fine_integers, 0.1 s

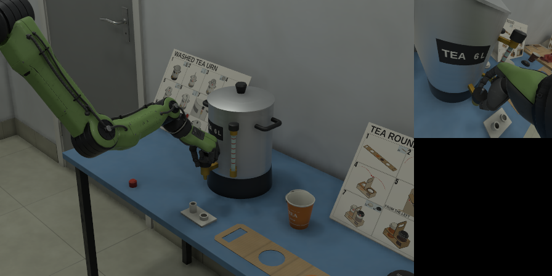R 485 -474 133, 25 7 -97, 29 -96 0, 16, tips 4 25 125, 25 67 125, 6 45 69, -10 42 62. Base. Camera -993 -1206 1026, 80 40 -44, 44 -90 -1
48459,-47399,13271,-30460,-4446,-3974,1570,415,2521,12450,2476,6684,12510,640,4498,6928,-993,4173,6157,0,0,0

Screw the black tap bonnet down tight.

48473,-47287,13355,-30461,-4435,-3982,353,1764,3623,12152,1716,5629,12213,639,4498,6849,-990,4171,6122,5,-1,5
